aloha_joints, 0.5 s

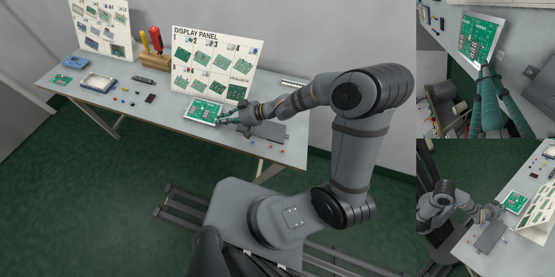R joints 55 -90 33 123 90 46 -130, 411 278 34, 1 77 -64, 87 -33 -38, 19. Torso joints 621. Base. Camera 1 190 635, 44 16 -88, 33 -94 0
[0.954, -1.563, 0.569, 2.140, 1.572, 0.805, -2.272, 0.15, 0.621, 0.000, 0.000, 0.000]

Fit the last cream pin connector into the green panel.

[0.960, -1.569, 0.578, 2.140, 1.584, 0.806, -2.284, 0.11, 0.621, 0.000, 0.000, 0.000]
